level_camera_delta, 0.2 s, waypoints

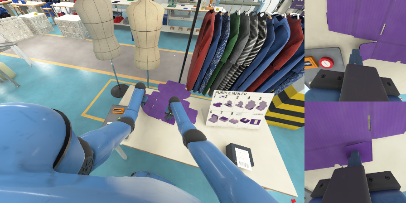R 152 811 482, -1 100 1, 91 1 -41, 0. L -86 777 588, 0 100 1, 91 0 -41, 0. Camera 833, 0 77 63, 100 0 0

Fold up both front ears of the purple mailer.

R499510500500500501501 L527487489498501498500
